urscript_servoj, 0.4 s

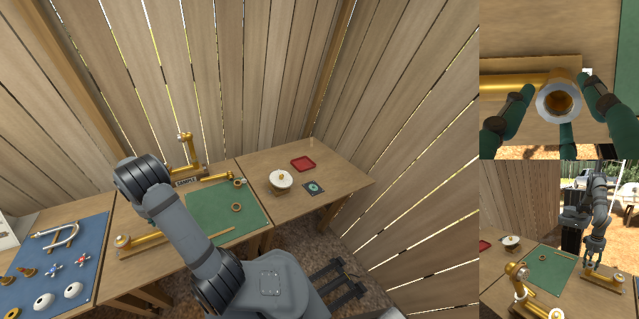R joints -64 38 39 98 -13 50 153, 488 311 106, 1 1 -100, 63 -78 0, 61. Torso joints 824. Base. Camera 17 134 810, 69 -31 -66, -41 -91 0
servoj([-1.1091, 0.6695, 0.6799, 1.7042, -0.2206, 0.8719, 2.6676])
rq_move(134)
set_torso([0.824])
set_base([0.000, 0.000, 0.0000])

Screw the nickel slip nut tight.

servoj([-1.0207, 0.5559, 0.6604, 1.7453, -0.2110, 0.8514, 2.0787])
set_base([0.000, 0.000, -0.0001])
